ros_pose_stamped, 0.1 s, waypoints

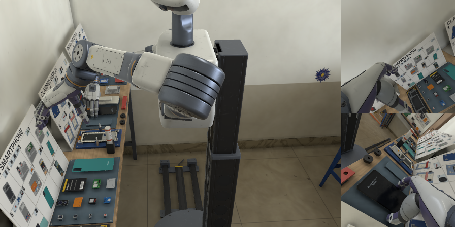R 474 -398 15, 10 2 -99, -4 100 2, 75, tips 15 1 125, 24 90 126, 6 92 126, -10 40 66, -21 39 59. L 390 260 400, 0 0 -100, -100 0 0, 96, tips 15 12 123, 21 -106 124, 4 -106 125, -13 -107 122, -28 -104 102. Base. Camera 104 1003 902, -1 -84 -55, -100 2 -2
right_pose: {position: {x: 0.4737, y: -0.3975, z: 0.0148}, orientation: {x: -0.018, y: 0.998, z: 0.009, w: 0.052}}
right_gripper: {position: 0.0752}
right_thumb: {thumb_x: 0.0150, thumb_y: 0.0008, thumb_z: 0.1246}
right_index: {index_x: 0.0241, index_y: 0.0899, index_z: 0.1258}
right_middle: {middle_x: 0.0059, middle_y: 0.0920, middle_z: 0.1256}
right_ring: {ring_x: -0.0098, ring_y: 0.0402, ring_z: 0.0663}
right_little: {little_x: -0.0210, little_y: 0.0393, little_z: 0.0593}
left_pose: {position: {x: 0.3899, y: 0.2601, z: 0.3996}, orientation: {x: 0.707, y: -0.707, z: 0.000, w: 0.000}}
left_gripper: {position: 0.0960}
left_thumb: {thumb_x: 0.0151, thumb_y: 0.0120, thumb_z: 0.1231}
left_index: {index_x: 0.0211, index_y: -0.1057, index_z: 0.1242}
left_middle: {middle_x: 0.0040, middle_y: -0.1062, middle_z: 0.1253}
left_ring: {ring_x: -0.0125, ring_y: -0.1069, ring_z: 0.1215}
left_little: {little_x: -0.0281, little_y: -0.1044, little_z: 0.1022}
base: {forward: 0.0000, left: 0.0000, turn_left: 0.000}

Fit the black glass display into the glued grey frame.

right_pose: {position: {x: 0.4738, y: -0.3977, z: 0.0149}, orientation: {x: -0.014, y: 0.999, z: 0.010, w: 0.052}}
right_gripper: {position: 0.0689}
right_thumb: {thumb_x: 0.0150, thumb_y: 0.0047, thumb_z: 0.1246}
right_index: {index_x: 0.0241, index_y: 0.0877, index_z: 0.1260}
right_middle: {middle_x: 0.0059, middle_y: 0.0870, middle_z: 0.1256}
right_ring: {ring_x: -0.0098, ring_y: 0.0404, ring_z: 0.0657}
right_little: {little_x: -0.0214, little_y: 0.0402, little_z: 0.0581}
left_pose: {position: {x: 0.3901, y: 0.2601, z: 0.3991}, orientation: {x: 0.707, y: -0.707, z: 0.000, w: 0.000}}
